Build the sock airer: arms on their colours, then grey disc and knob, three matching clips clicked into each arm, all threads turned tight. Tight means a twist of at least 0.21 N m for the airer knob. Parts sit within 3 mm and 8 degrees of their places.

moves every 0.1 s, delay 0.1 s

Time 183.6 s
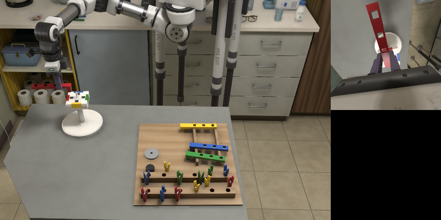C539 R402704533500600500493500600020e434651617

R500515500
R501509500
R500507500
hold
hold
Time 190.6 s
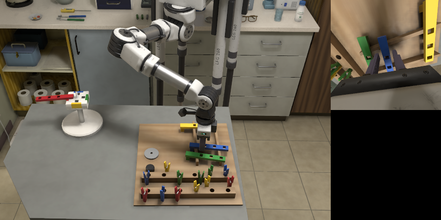C539 R539744492500600500513500599036e466658536

R500503500
R500502500
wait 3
R500500500500500500493
hold
R500500500500500500504
hold
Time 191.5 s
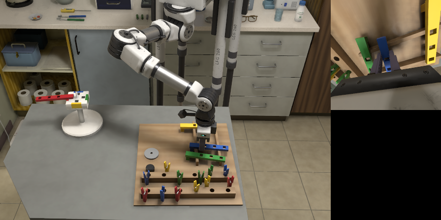C539 R539746492500600500513500599020e466659536

R500499500
R500491500
R498481501500499500500
R491469504500495500500e490487512
R481461508500490500500
R470461514500485499500
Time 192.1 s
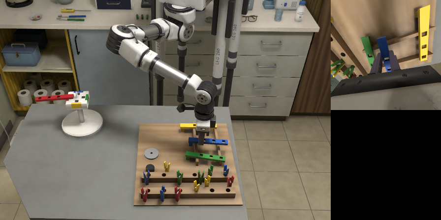C539 R537737493500600500508500600020e464656538

R460466518500482499500
R453474521500480500500
R451479522501480500500
R450483523501480500500
R449485524500480500500e470504551
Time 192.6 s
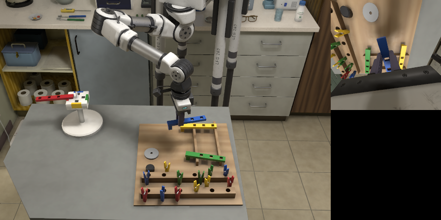C539 R515722503500600500475500597020e448648558

R448487524500479500500
R449487524500479500500
R449487523500479500500
R449487524500480500500
R448487524501480500500
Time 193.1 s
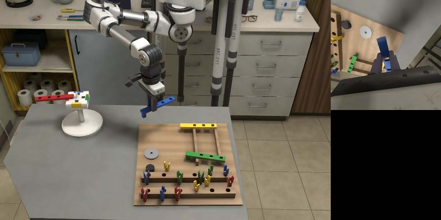C539 R489715515500600499442501582020e436651585

R449486524500480500500
R449486523500479500500e495512546
R449487523500479500500e497513543
R449487524500479500500e500512539
R448487524500480501500e502509537
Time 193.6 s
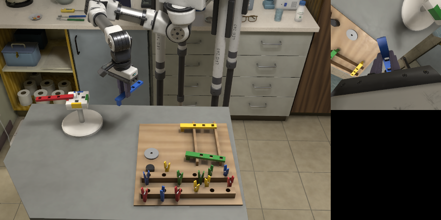C539 R462708528501600500417501556020e432656611

R449487524500480501500e503510533
R449487523500479500500e504506529
R449487524500479500500e508493528
R448487524500480500500e509490525
R448490524500480501500e507496521
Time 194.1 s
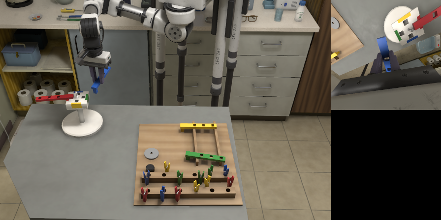C539 R436701540500600500403500523020e434659628

R449496523500480500500e507494517
R457508519500482500500e505497513
R468518515500486501500
R484521508500492501500
R494517503
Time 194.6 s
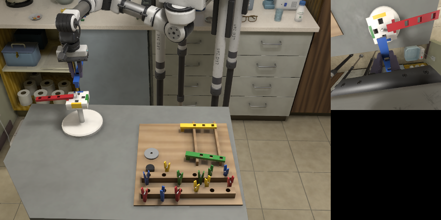C539 R415704550500600500400500494020e437658636

R500509500
R500504499
hold
hold
hold
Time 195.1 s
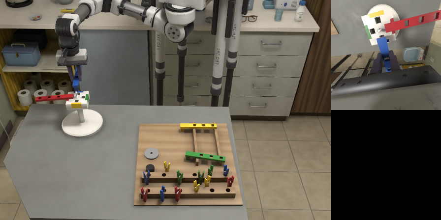C539 R414707550500600500400500493020e436661637

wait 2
R502504500
R503509500
R502512500
R501511500
R500510500
R500508500
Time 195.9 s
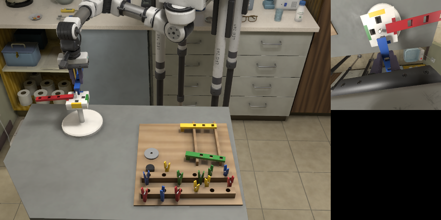C539 R415711550500600500400500493020e436662637

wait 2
R500500500
hold
R500501500
R500506500
R500511500
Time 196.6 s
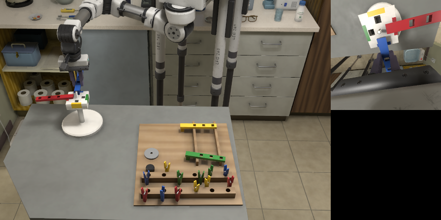C539 R415713550500600500400500493020e436663637

R500511500
R500507500
R500503500
hold
hold
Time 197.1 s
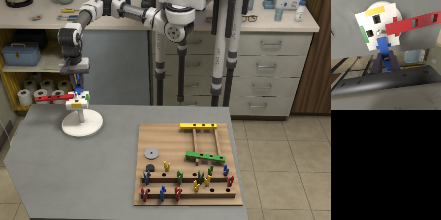C539 R415717550500600499400500493020e436665638

R500502500501500500516
hold
hold
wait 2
R501500500
hold
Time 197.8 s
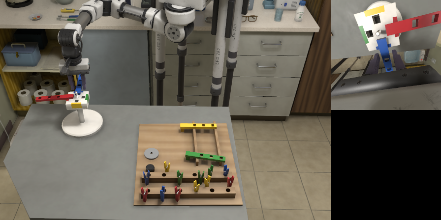C539 R415718550500600500400500493036e436666638

hold
hold
R500491500
R503481498
R515476491500495500500
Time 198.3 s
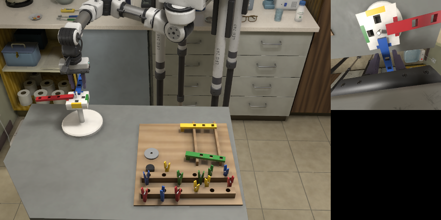C539 R415715550500600500400500493036e436665637

R528478483500491500500
R539487476500487500500
R545496473500486499500
R547504472500485499500
R547508473500486500500
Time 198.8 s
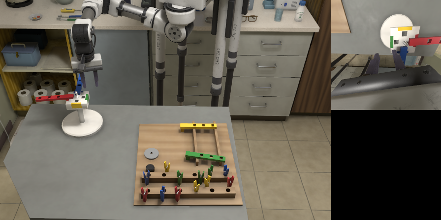C539 R432709540500600500403500475036e434660630

R547510473500486500500
R547509472499486500500
R546509472499485499500
R546509473500485499500
R547510473500486500500
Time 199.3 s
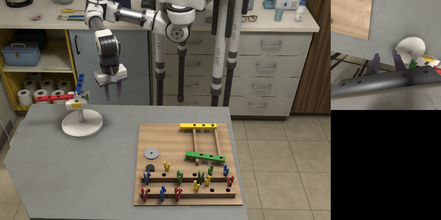C539 R456713526500600500413500451036e431660614

R547509472500486500500
R547509472500486500500
R546509472500485499500
R546510473500485499500
R546509473499486500500
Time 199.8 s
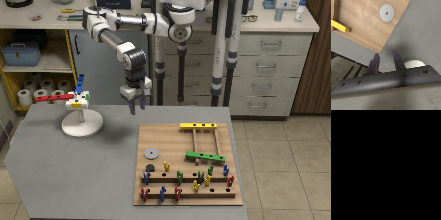C539 R480718511500600500428500430036e432661590

R547509473499486500500
R547509473500486500500e518507450
R547509472500485500500
R546509472500485500500
R546509473499486500500
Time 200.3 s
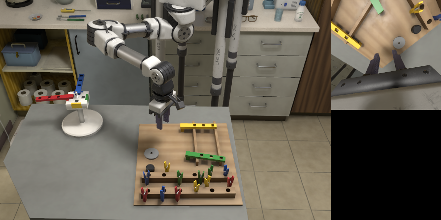C539 R504723497500600500449500414036e440663564

R546510473499486499500
R546512473500486499500
R544514474500486500500
R538519478499486500500
R528524484499488500500
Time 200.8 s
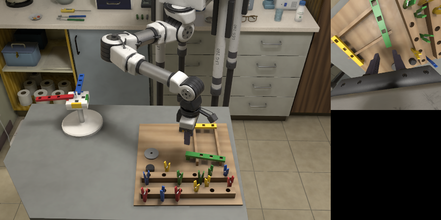C539 R527729483500600500472500404036e456667542

R515523492500493500500
R505517497
R500509500
R500504500
hold
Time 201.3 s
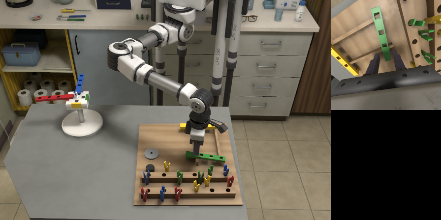C539 R533737480500600500480500402036e462672536

hold
hold
R500507500
R501514500
R502516500500499500500
R501511500
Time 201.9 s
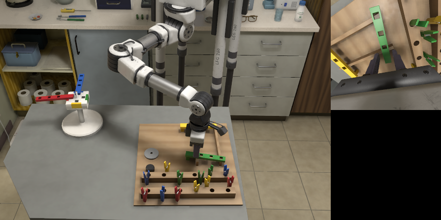C539 R533741480500600500480500402036e463673535

R500508500
R500506500500500500479
R500505500
R500503500
hold
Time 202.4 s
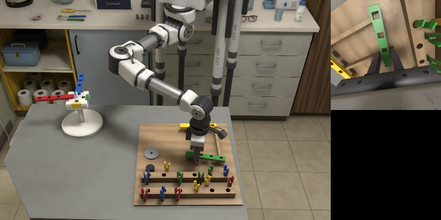C539 R533745480500600500481500402023e463675535

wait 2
R500501500500500500493
hold
R500501500500500500504
hold
R500499500
R499492500
R496482502
R485473508500499499500
R473470514500498499500
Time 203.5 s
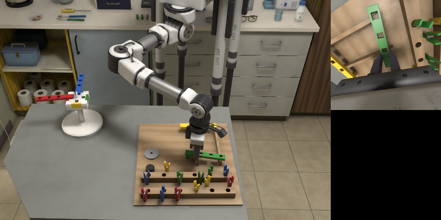C539 R533742480500600500481500402020e462674536

R461473520500497500500e468490532
R455478524500496500500e467491537
R452481525500496500500e467491542
R452482525501497500500e470491543
R452483526501497500500
